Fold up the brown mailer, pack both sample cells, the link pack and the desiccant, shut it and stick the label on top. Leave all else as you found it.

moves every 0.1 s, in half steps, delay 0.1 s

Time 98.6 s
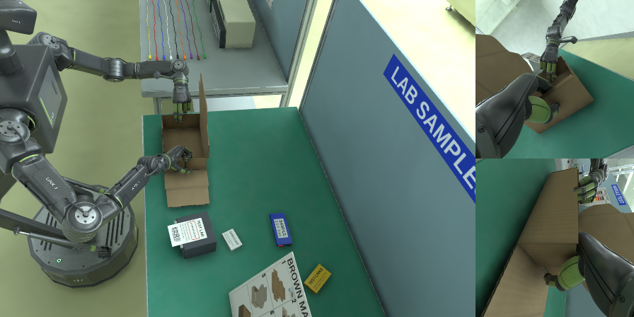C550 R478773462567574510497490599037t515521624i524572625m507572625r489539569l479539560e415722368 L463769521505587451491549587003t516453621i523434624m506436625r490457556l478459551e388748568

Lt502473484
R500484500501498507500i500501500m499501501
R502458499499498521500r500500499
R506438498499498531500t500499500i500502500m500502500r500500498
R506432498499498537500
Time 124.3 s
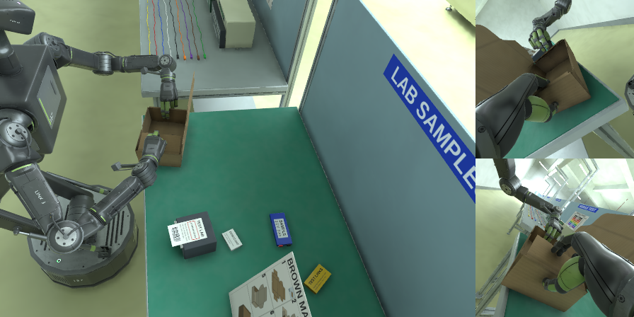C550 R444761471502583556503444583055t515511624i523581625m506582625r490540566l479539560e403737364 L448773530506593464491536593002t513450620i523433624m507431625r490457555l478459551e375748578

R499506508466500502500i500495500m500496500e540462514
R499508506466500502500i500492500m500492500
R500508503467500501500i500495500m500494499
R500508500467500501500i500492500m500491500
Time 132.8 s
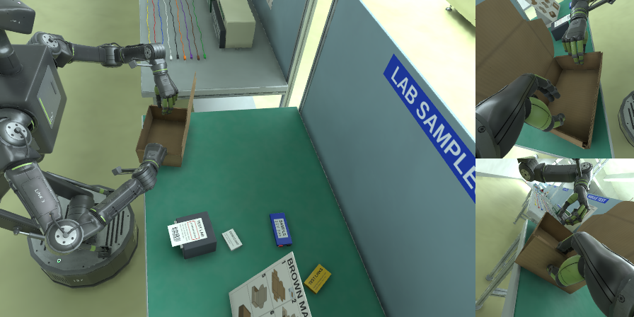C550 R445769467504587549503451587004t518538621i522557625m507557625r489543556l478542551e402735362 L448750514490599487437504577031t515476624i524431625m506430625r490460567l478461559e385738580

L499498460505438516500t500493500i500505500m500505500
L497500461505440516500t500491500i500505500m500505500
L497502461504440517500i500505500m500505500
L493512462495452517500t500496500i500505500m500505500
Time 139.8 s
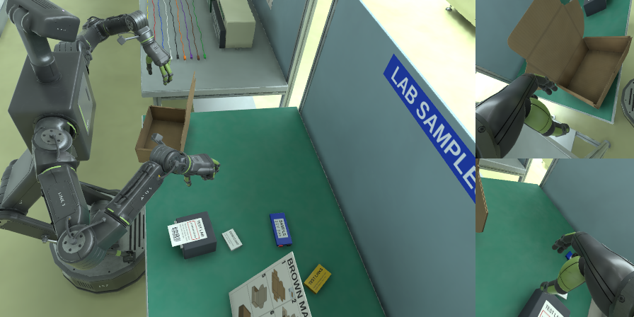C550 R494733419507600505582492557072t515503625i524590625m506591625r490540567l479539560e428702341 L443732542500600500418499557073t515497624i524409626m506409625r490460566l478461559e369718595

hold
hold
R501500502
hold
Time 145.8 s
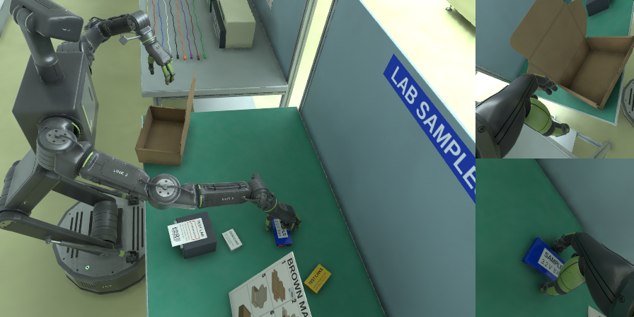C550 R566779402504597476599500515073t515503624i524591625m506591625r490540566l478539559e467718393 L444731542500600500418500557073t515497624i524409626m506409625r490460566l478461559e370718595

Ri500498500m500499500
Rt500509500i500495500m500495499r500500498l501500499
Rt501517499i500491500m500491499r500500497l501500497
Rt501516499i500490500m500491499r500500497
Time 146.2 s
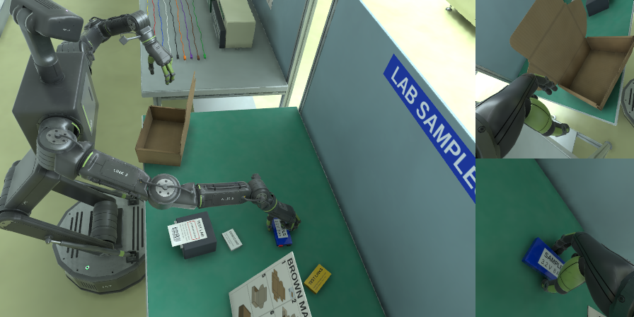C550 R566779402504597476599500515061t515511624i523587625m506586625r490540565l479539559e467718393 L444731542500600500418500557073t515497624i524409626m506409625r490460566l478461559e370718595

Rt501518497i500488499m500490499r500500497l501500497
Rt501517498m500490499r500500497
R497498500t501519496i499487499m500488498r500500497l500500498
Rt501520496i499487499m500487498r500500497l500500498
Rl500500498
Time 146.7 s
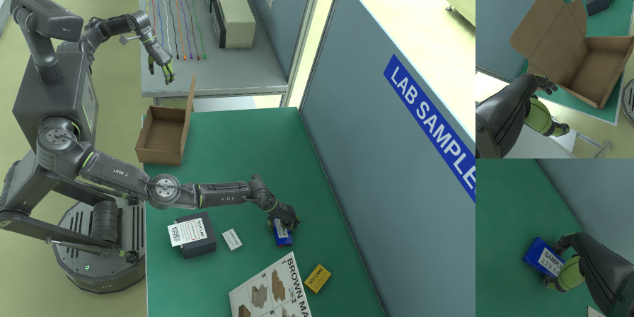C550 R566779402504597476599500515051t516516624i524582625m507582625r490540561l479540555e467718393 L444731542500600500418500557073t515497624i524409626m506409625r490460566l478461559e370718595

Rm499488498r500501497l500501498
hold
hold
R498478497t501521496m500489498r500501499l500501499
R498456497e501476482
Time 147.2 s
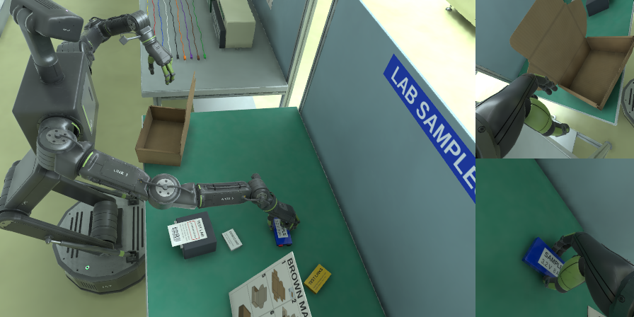C550 R565778402504597476599500515051t516516624i523581625m506581625r490541557l478541552e467718393 L444731542500600500418500557073t515497624i524409626m506409625r490460566l478461559e370718595

R500428487
R500412474i499489499r499501499l500501499
R503400465
R503402465
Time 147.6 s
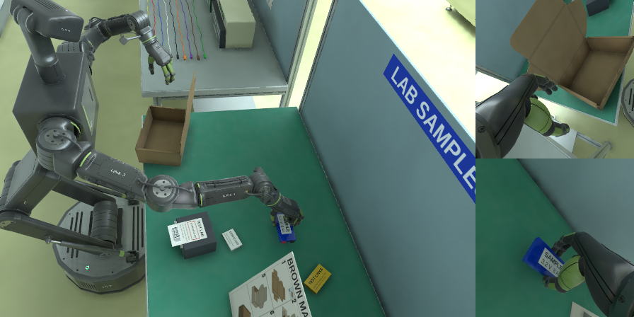C550 R566764399504597476599500516051t516515624i524581625m506581625r490542556l478542551e467712388 L444731542500600500418500557073t515497624i524409626m506409625r490460566l478461559e370718595

R501436476
R498476491
hold
hold
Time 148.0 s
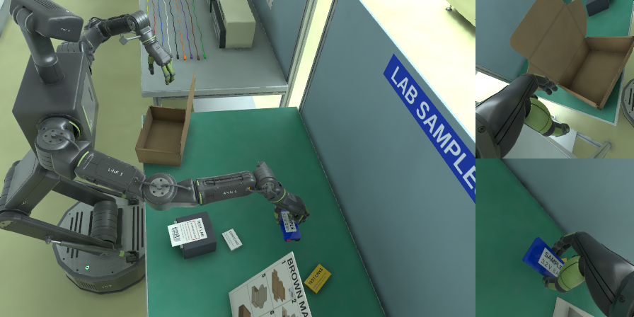C550 R567753395504597476599500516051t516515624i523581625m506581625r490542556l478542551e467706385 L444731542500600500418500557073t515497624i524409626m506409625r490460566l478461559e370718595

hold
B493504500
B480511500
B466518499
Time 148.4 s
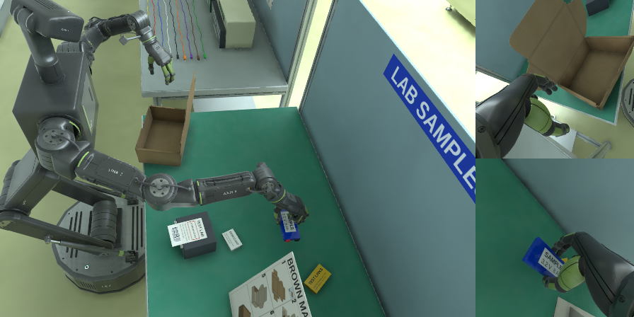C550 R566754395503597476599501516051t516515624i523581625m506581625r490542556l478542551e466706386 L443731543500600500418499557073t515497624i524409626m506409625r490460566l478461559e369718595

B457523499
B451527499
B451527500
B455525499
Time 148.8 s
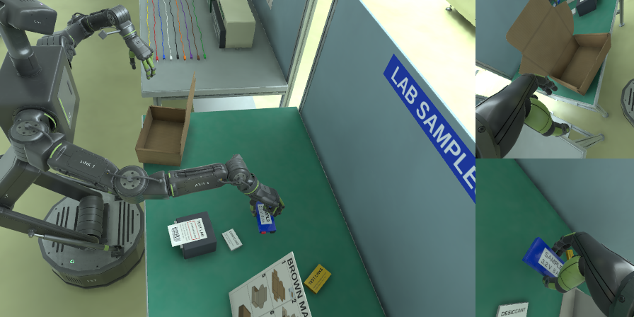C550 R543752401504597476599500515051t516515624i523581625m506581625r490542556l478542551e447706390 L421731549500600500418500557073t515497624i524409626m506409625r490460566l478461559e351719601

B464520499
B476513499
B490505500
hold
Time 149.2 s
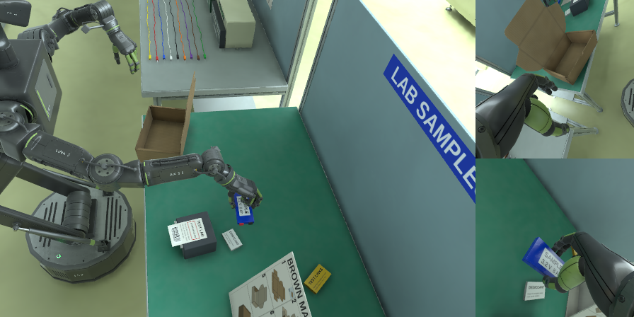C550 R528752407504597476599499515051t516515624i523581625m506581625r490542556l478542551e430706398 L406731555501600500418501557073t515497624i524409626m506409625r490460566l478461559e335718607

hold
hold
hold
hold
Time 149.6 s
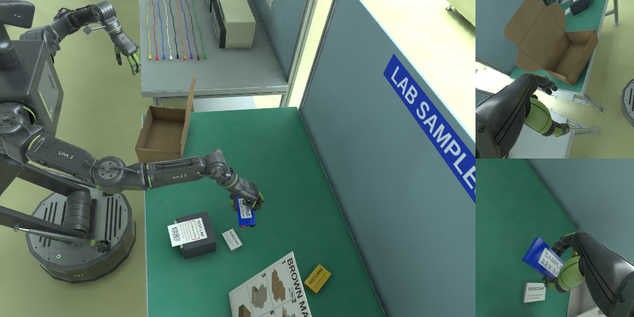C550 R530754406503597476599500515051t516515624i523581625m506581625r490542556l478542551e430707398 L408731554500600500418500557073t515497624i524409626m506409625r490460566l478461559e334718607

hold
hold
hold
hold
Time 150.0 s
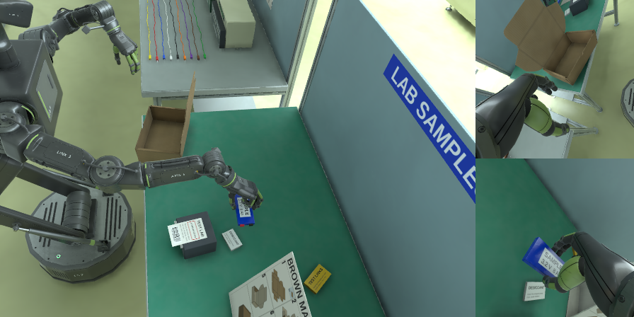C550 R529753406504597476599500515051t516515624i523581625m506581625r490542556l478542551e430706397 L407731555500600500418500557073t515497624i524409626m506409625r490460566l478461559e334718607

R468492502500494500500
R437488504500488500500
R422488501500486500500
R416488503502486499500
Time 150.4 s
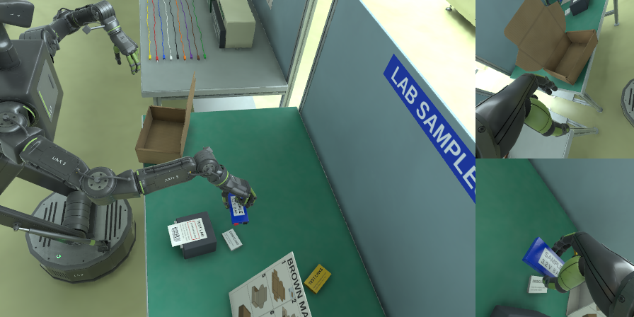C550 R522752407505597476598500521051t516515624i523581625m506581625r490542556l478542551e426708388 L407731555500600500418500557073t515497624i524409626m506409625r490460566l478461559e334718607

R395484507501482502500
R374482509501476502500
R362480510501474502500e419484411
R359480510501474502500
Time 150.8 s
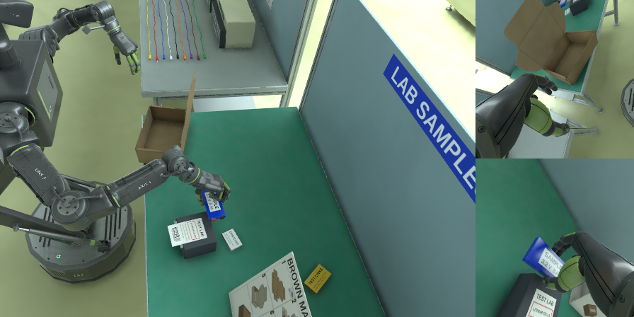C550 R499749408510597477594499535051t516515624i523581625m506581625r490542556l478542551e412710369 L407731555500600500418500557073t515497624i524409626m506409625r490460566l478461559e334718607

R359480510501474502500
R359480510500472503500
R359480510500472503500
R359480510501474504500
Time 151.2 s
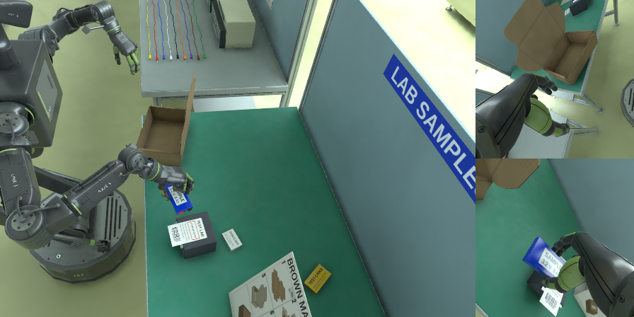C550 R469745411514597479585499552051t516515624i523581625m506581625r490542556l478542551e393705354 L407731554500600500418500557073t515497624i524409626m506409625r490460566l478461559e334718607

R362478513502474503500
R374482521501474502500
R403484542501474502500
R437488568500474503500
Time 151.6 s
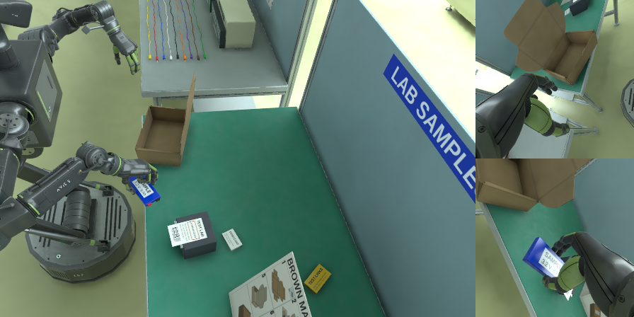C550 R442741414517597482574499567051t516515624i523581625m506581625r490542556l478542551e373697345 L407731554500600500418500557073t515497624i524409626m506409625r490460566l478461559e334718607

R471494602500472503500
R496496626501472502500e628542549
R500498638501474502500e645542569
R497496641500474500500e642536589
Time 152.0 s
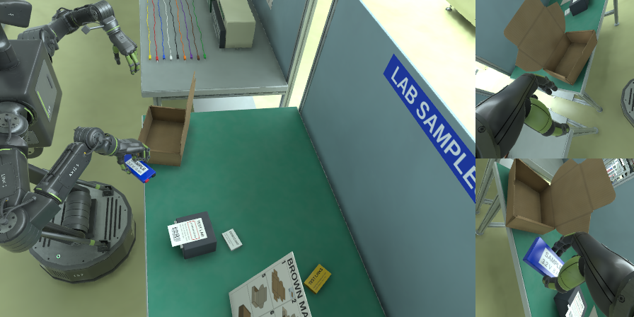C550 R437740437520597486559500581051t516515624i523581625m506581625r490542556l478542551e387702350 L407731554500600500418500557073t515497624i524409626m506409625r490460566l478461559e334718607

R499496639500474500500e632532607
R503496638500474500500e616524620
R505498637500474500500e597516622
R505496637502474499500t500521496r500501499
